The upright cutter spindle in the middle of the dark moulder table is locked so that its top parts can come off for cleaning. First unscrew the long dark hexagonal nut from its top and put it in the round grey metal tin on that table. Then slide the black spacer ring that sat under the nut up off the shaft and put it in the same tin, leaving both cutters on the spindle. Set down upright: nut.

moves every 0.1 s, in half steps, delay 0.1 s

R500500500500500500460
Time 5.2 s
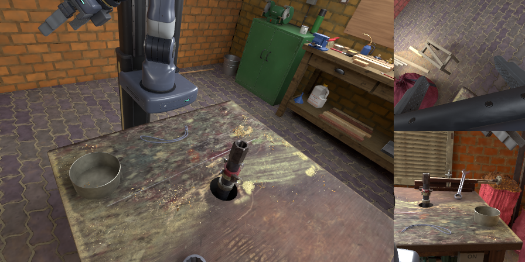C539 R420547386423564497507513599110e471486468

R510502498499502498500
R524506493497506495500
R544512489493512490500
R562518484490518482500
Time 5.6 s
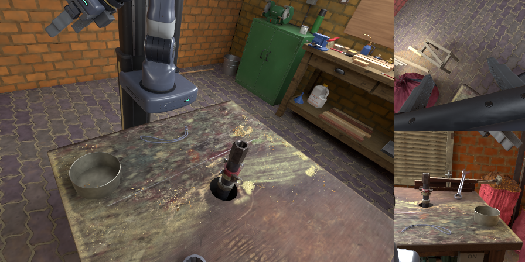C539 R425548385425566499512516598081e471486466

R577520478488522479500
R586522477488524479500
R591524476487526477500
R589524477487526477500
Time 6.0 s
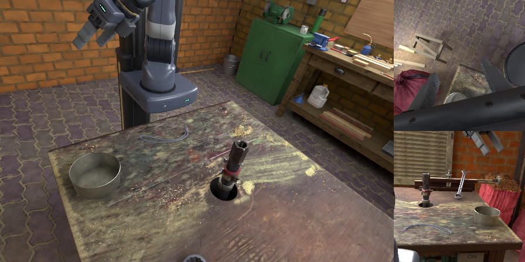C539 R440552381435576503529521593070e472487461

R591524476486526476500
R591524476486524476500
R592524475486524476500
R591522473487526477500
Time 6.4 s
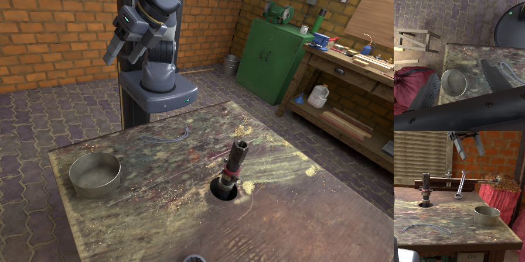C539 R460557375450586505550524584070e474488453

R591522473487526477500
R591522473486524476500
R589522475486524476500
R589522475486524476500
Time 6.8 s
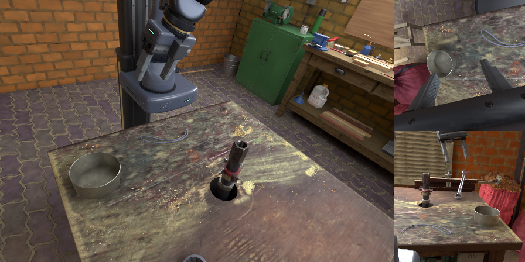C539 R480562369466594504568522570070e478490446

R590520472485524479500
R590520472487526477500
R592520471486526476500
R588520473486524476500
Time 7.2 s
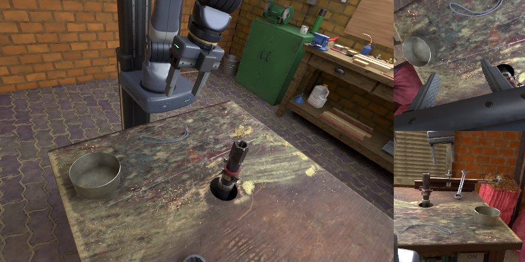C539 R500567363482598500583516554070e482492441

R591520473486524476500
R588518473484524477500
R592520471484526477500
R587518471487526477500
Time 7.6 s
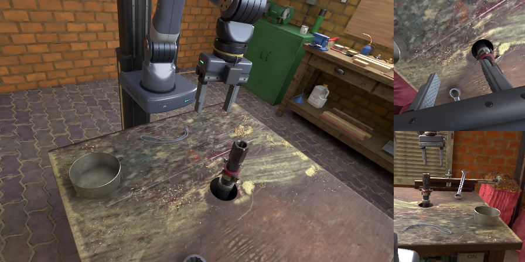C539 R520571357498599490593506536070e486494437

R583518472487524477500
R573514476486520480500
R558512482490516485500
R540506487492510488500
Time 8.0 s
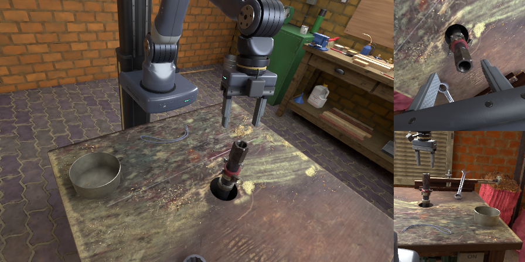C539 R538575351510598480598494520070e491497434

R521502492495506493500
R506500498
hold
hold
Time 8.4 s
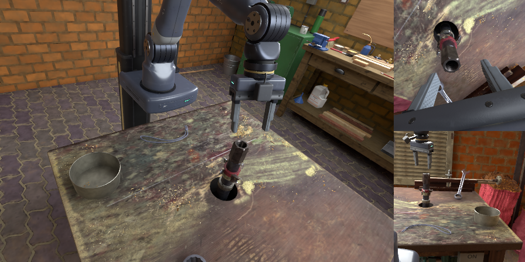C539 R542576350513597477598491516070e493498433

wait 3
R497498502
hold
hold
R497500499500500500486
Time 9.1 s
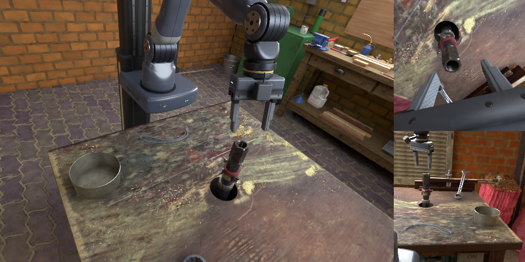C539 R542576350513597477598491516070e493498433

R496506498504500502500
R495516496511500505500
R493530493516500509500
R492540491520502511500
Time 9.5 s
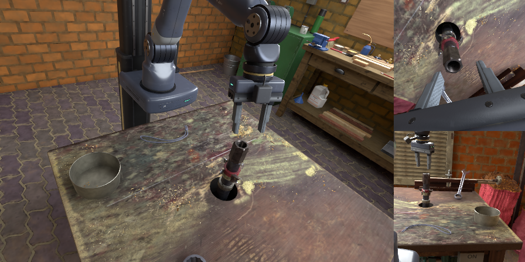C539 R541578349510598483599493515056e495501428

R492546491521502510500
R490548492520500511500
R491546494513500508500
R494544499508500504500
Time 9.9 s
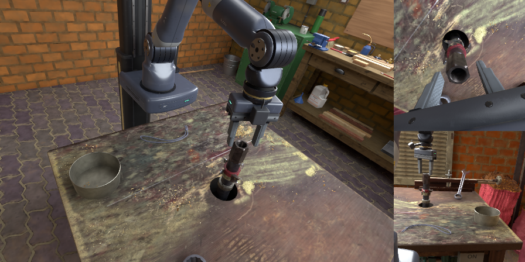C539 R540587347503600496599498514056e499507421

R497538502504500502500
R498528501
R498514501500500500500
hold
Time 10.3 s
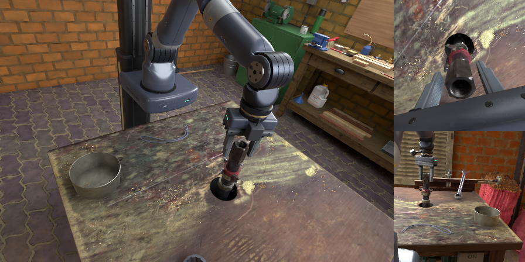C539 R539595347501600500599499514056e501511417

hold
R499498503500500500460
R499498503500500500460
R498498501500500500460
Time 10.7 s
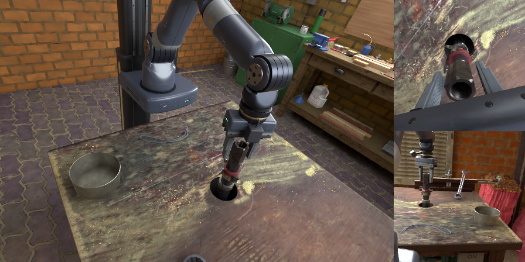C539 R539596347501600500599499514050e501511417

R498498501500500500460
R498498501500500500463
hold
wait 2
R498498501502456499500
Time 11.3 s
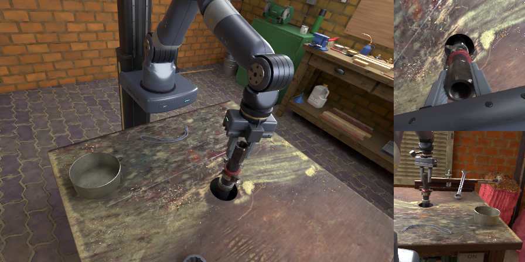C539 R539596347500600500599500514035e501511417

R498498501502410499500
R498498501502394499500
R498498501502390499500
R498498501502388499500
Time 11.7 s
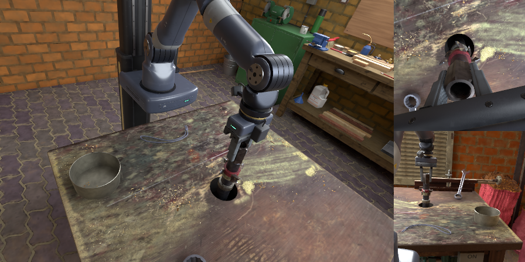C539 R539596347500600500572500570035e501511417

R499498503502388499500
R499498503500388500500
R501498504500390500500
R501498504500388500500
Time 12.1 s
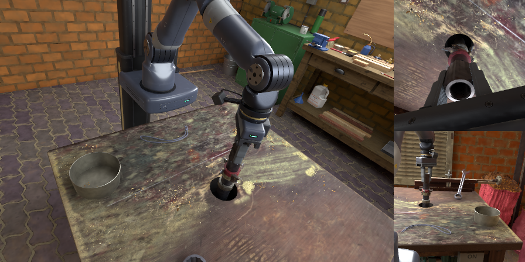C539 R539596346500600500497500600035e501511416

R501498504500388500500
R500498507500390500500
R500498507500390500500
R500498507500388500500
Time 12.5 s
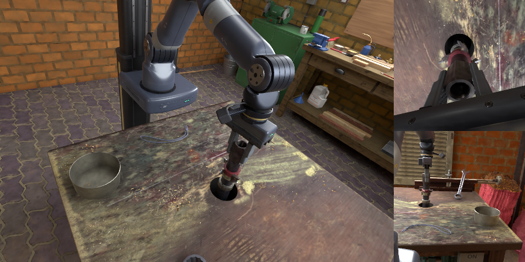C539 R539596346500600500424499564035e501511416

R498498508500390500500
R498498508500390500500
R497498509500398500500
R497498509500436500500
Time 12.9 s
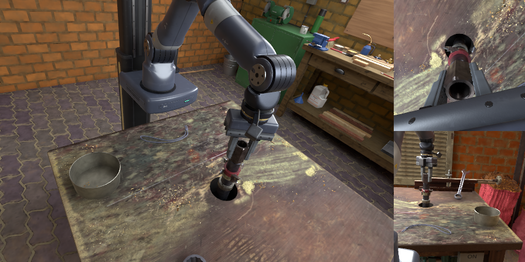C539 R539595346499600500401499489035e501511416

hold
hold
hold
R494498509500500500515
hold
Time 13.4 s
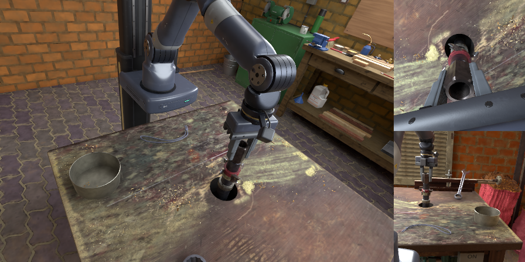C539 R539595346499600500405499470035e501511416

hold
hold
R500502500
hold
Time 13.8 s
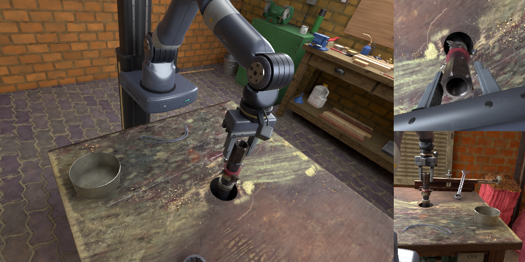C539 R539595347499600500405499469050e501511417

R498498501500520500500
R498498501500556500500
R498498501500584500500
R498498501500600500500
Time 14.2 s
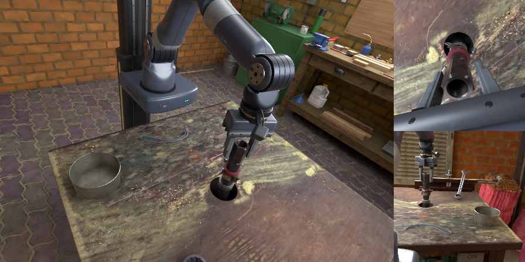C539 R539596347499600500401499488050e501511417

R498498501500608500500
R498498501500612500500
R498498501500612500500
R498500501500612500500
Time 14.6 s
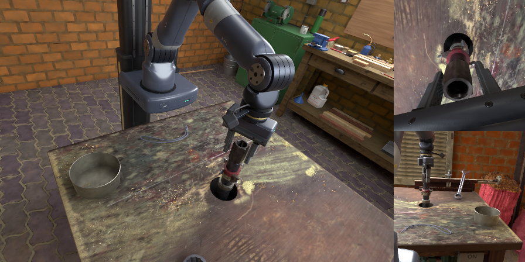C539 R539596347499600500421499561050e501511416

R498500501500610500500
R498498501500610500500
R500498500500612500500
R500498500502610499500
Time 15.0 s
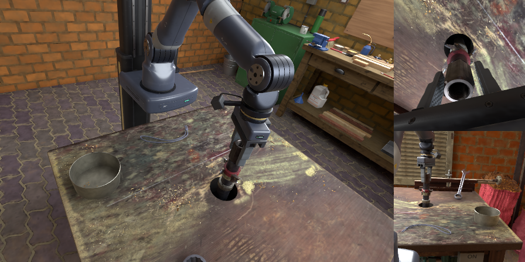C539 R539596346500600500503500600050e501511416

R499500503502612499500
R498498501500612500500
R498498501500612500500
R498498501500612500500
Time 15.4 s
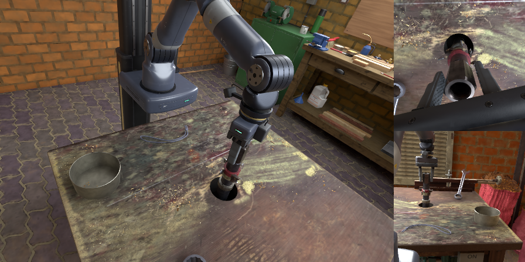C539 R539596346500600501568499573050e501511416

R498498501500610500500
R498498501500612500500
R498500501500612500500
R498500501500610500500
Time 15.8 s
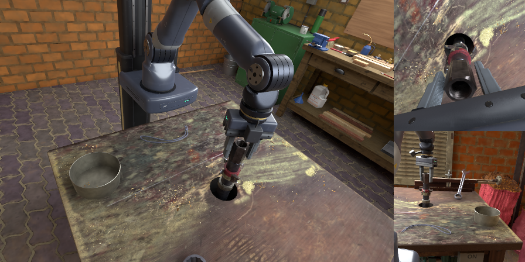C539 R539596346500600500600500497050e501511416

R498498501500610500500
R498498501500610500500
R500498500500612500500
R498500501500610500500
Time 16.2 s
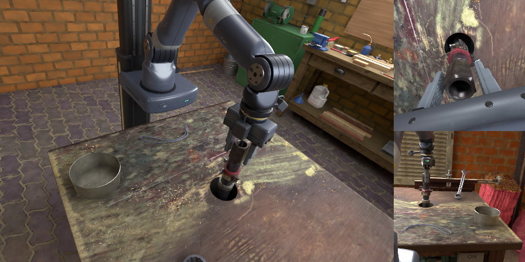C539 R539596346500600500565500424050e501511417

R498498501499604498500
R498498501499598498500
R498498501500572500500
R498500501500534500500
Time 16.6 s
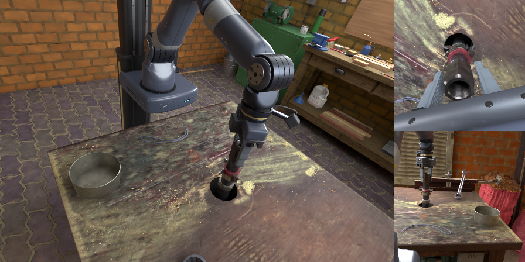C539 R539596346500600499493499400050e501511417

hold
hold
R498498501500500500460
R498498501500500500460
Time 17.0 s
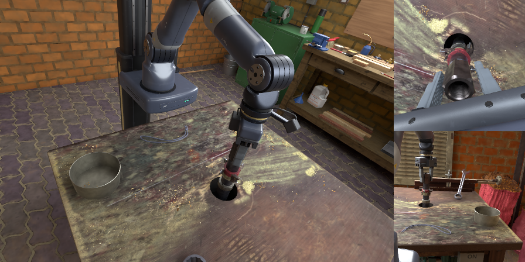C539 R539596346500600499478499402050e501511417

R498498501500500500460
R498498501500500500461
hold
hold
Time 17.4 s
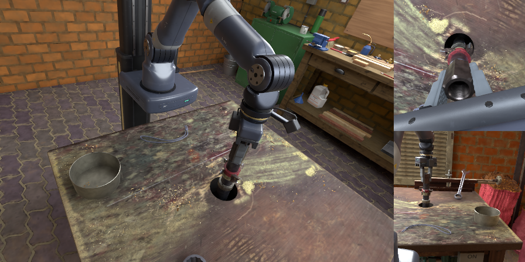C539 R539596346500600500478500402035e501511416

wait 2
R498498501500462500500
R498498501500424500500
R498498501500404500500
R498498501499396498500
